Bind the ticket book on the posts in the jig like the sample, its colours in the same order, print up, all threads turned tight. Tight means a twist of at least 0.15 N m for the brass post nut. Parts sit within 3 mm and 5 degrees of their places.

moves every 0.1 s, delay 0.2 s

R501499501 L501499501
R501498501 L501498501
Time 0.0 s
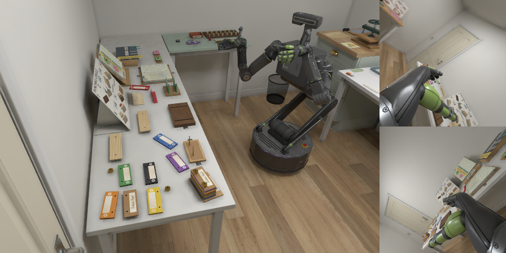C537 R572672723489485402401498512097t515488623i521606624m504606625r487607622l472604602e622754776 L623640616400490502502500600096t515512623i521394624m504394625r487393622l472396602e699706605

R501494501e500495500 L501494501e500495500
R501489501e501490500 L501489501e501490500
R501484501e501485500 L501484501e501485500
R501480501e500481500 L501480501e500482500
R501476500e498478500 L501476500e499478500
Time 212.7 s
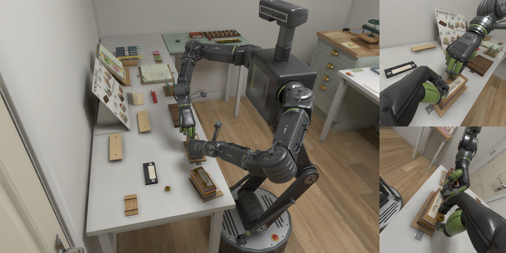C537 R504710521500600501526501403026t515527624i523567625m506567625r490540566l479539559e512640614 L515712501515570570597501478000t517459624i524449625m506455619r490459561l478460555e569647404

R501499500500447500500
R500500499500444500500t500499500e490505453
R500500500500444500500
R500499500501444500500e495496449
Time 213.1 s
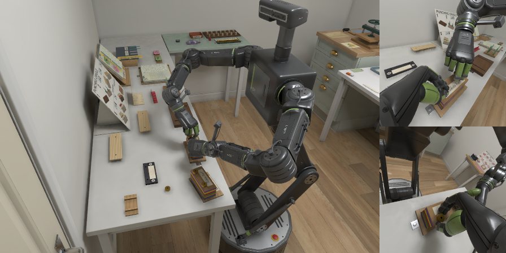C537 R504710521500600500583500444026t515527624i523567625m506567625r490540566l479539559e508646602 L515712501515570570597501478000t517459624i524449625m506455619r490459561l478460555e570647404

R500499500501444501500
R499499500501446501500t500505500i500496500m500495500
R500500501501465500500i500495500
Rt500505500i500495500m500495500
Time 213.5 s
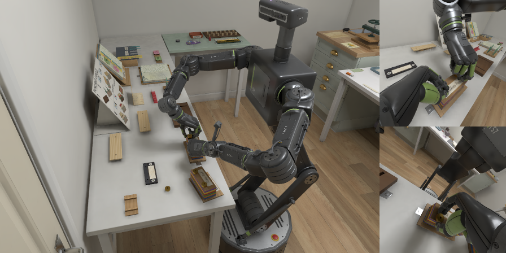C537 R504710521500600499597500523027t515526624i523567625m506567625r490540566l479539559e505646581 L515712501515570570597501477000t517459624i524449625m506455620r490459561l478460555e570647404

R500500501500498501500t500500499i500495500m500495500
R500500501500499501500i500495500m500495500
Rt500503499i500499499m500499499
Rt501509499i500499499m500499499r500500499l500500499
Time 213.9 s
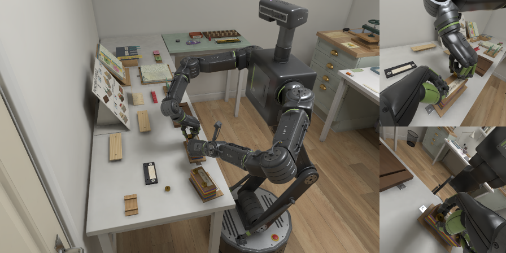C537 R504710521501600500590500544019t515528624i524562626m506561626r490540566l479539559e506646574 L515711501515570570597502477000t517458624i524449625m506454620r490459561l478460555e570648404

Rt501511498i499498499m500498498r500500497l501500497
Rt501509498
Ri499496499r500500497l501501497
R501499501500503500500m500496499r500500497e499497500
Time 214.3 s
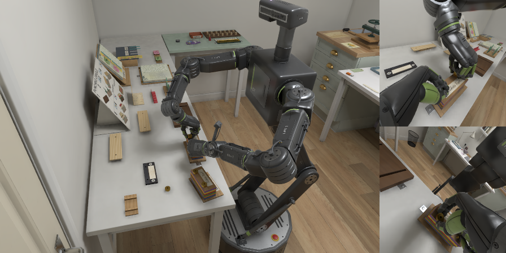C537 R504710521500600500590500544017t515530624i524562625m507561625r490540563l479539557e505646574 L515711501515570570597502477000t517458624i524449625m506454620r490459561l478460555e570648404

R501499501500521500500l500500498e499500514
R501500501500542500500r500500497l500500498
R501500501500553500500e500504542
R501500501500556500500
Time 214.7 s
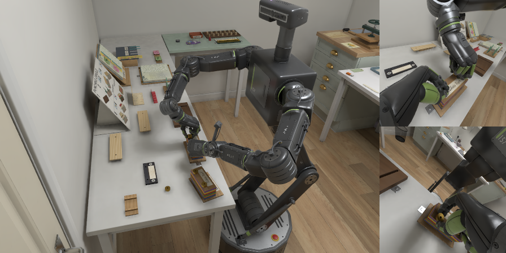C537 R504710521500600500597500524017t514530624i524561625m507561625r490540561l479540555e505645576 L515711501515570570597502477000t517458624i524449625m506454620r490459561l478460555e570648404

R501499500499557500500t504508498r500501499l500501499e506499553
R501499500499557500500
R502499500500557500500t506508498r500501499l500501499
R502499499499555500500e510483538
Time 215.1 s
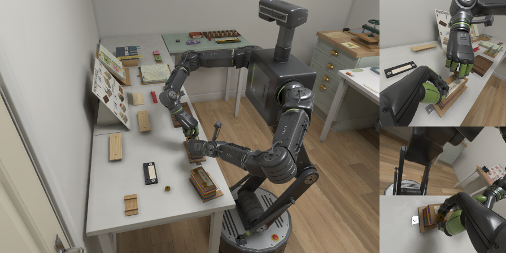C537 R504711521500600501584500445017t513530624i524561625m507561625r490541559l478541553e507646596 L515711501515570570597502478000t517458624i524449625m506455620r490459561l478460555e570647404

R502499499499544500500e506470524
R502499499499532500500i500498499m499496498r500501499e502466510 Le501508501
R501499499500525500500t503507499i500499500e500464498
R500499500500524500500t501506499i500501500r500501500
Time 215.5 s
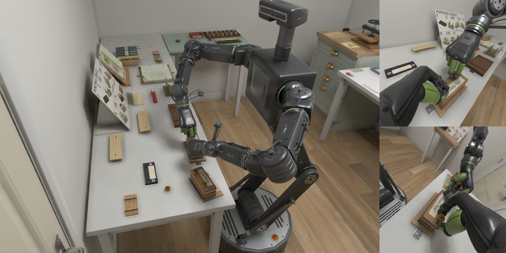C537 R504711521500600501528501404017t516530624i523560625m507562626r490541558l478541552e511639611 L515711501515570569597501478000t517458624i524449625m506455620r490459561l478460555e570647404

R500499500500524500500r500500501l501499501
R501500500500522500500i500499500m500496499r500500502e501486498
R502499499500522500500
R501499500500522500500
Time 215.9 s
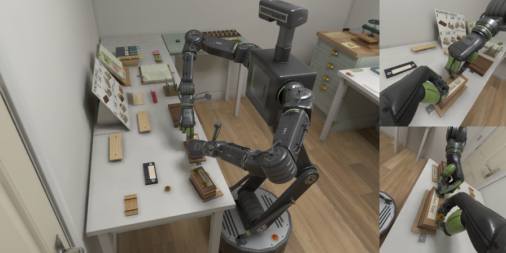C537 R504711521500600500489500401017t515530624i524561625m506562625r490542558l479541553e511624610 L515712501515570570597502478000t517458624i524449625m506455619r490459561l478460555e570648404

R500499500500522500500i499498499m500495498
R499500500500525500500t501506499m500494497r500500499
R499500500500535501500l500501499
R499499500500545501500t500506499i500499500r500501498e495528488
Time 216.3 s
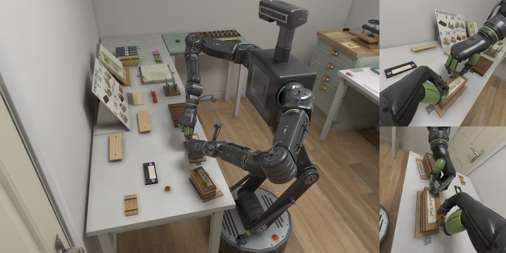C537 R505710521501600500462501408016t516531624i523559625m506563626r490542559l479540553e511630613 L515711501515570570597502478000t517458624i524449625m506454620r490459561l478460555e570648404

R499499500500552500500
R498499500500555500500e489520459
R499499500500556501500t501505499
R500499500500555501500m500495498e493519449
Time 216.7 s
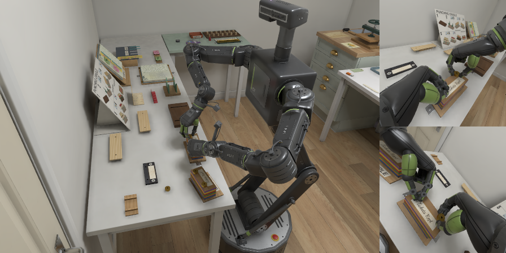C537 R504711521501600500412501452017t515530625i524561625m507562625r490543557l479541552e509642608 L515712501515570570597502478000t517458624i524449625m506455619r490459561l478460555e570648404

R501499500501538500500t501503500i500499500m500498500
R501499500501515500500t501500500i500501500m500502500
R501500500501503500500t501498500i500503500m500503500
R500500501t500496500i500505500m500505500
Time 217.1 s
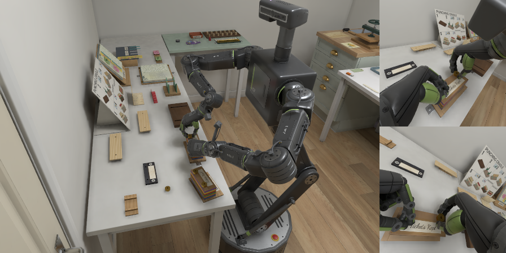C537 R504710521500600499401500515018t514529625i524561625m507563626r490543557l479541552e506649589 L515711501515570570597502477000t517458624i524449625m506454620r490459561l478460555e570648404

Rm500504500
Rt500498500i500503500m500502500r500500502l500499502
Rt501499499i500503500m500501500l500498503
Rr500497504l500498503
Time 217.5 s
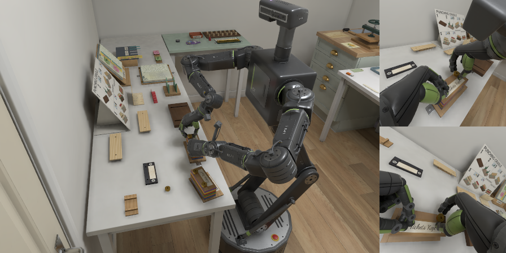C537 R504710521500600500401500515026t514526625i524566625m507568625r490543557l479541552e506649589 L515711501515570570597502478000t517458624i524449625m506454620r490459561l478460555e570648404

R501499500500498500500r500499503l501498503
R501499500500483500500l501499503
R501500500500463500500r500500502
R501500500500452500500e505480544
